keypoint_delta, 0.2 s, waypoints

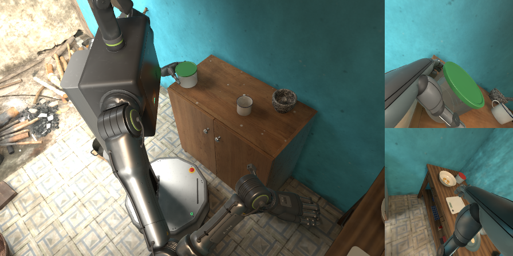R 205 925 316, 0 100 0, 100 0 0, 114, tips 18 -44 125, 25 154 125, 5 155 126, -15 155 122, -36 148 100. L -157 1162 1286, 84 26 -48, -49 -1 -87, 114, tips 18 28 138, 25 -141 136, 5 -143 136, -15 -143 133, -34 -141 108. Camera 2018, -8 80 60, 99 10 0

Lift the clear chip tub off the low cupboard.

R499499500t499500500i500500500m500500500r500500500l500501498 L502499500498502499500500498t500498500i500501501m500501501r500499499l500500501
